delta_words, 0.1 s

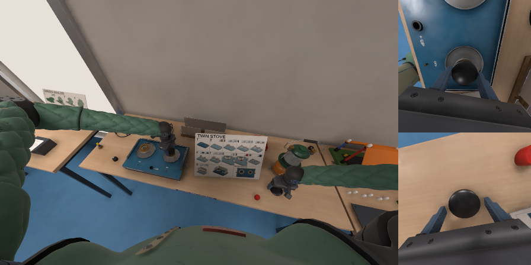R 477 843 273, 0 100 0, -98 0 18, 88. L -192 741 486, 1 100 0, 43 0 90, 57. Base. Head -4 49. Camera 860, 0 75 66, 100 0 0

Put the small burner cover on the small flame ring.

R down 4 L up 1 close 10 B500500500
